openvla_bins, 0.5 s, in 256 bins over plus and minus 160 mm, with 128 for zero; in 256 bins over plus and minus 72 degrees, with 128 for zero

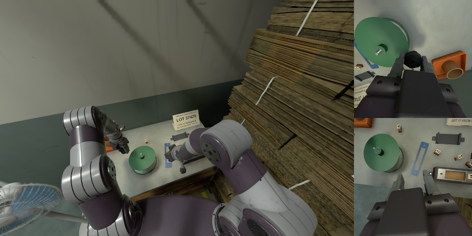R -39 213 717, -32 27 91, 82 -40 41, 52. L -350 212 779, -1 72 69, -97 -18 17, 44. Base. Camera 875, 0 -72 -70

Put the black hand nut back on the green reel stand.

128 128 128 128 128 128 142 202 134 125 128 118 118 93 128 128 128
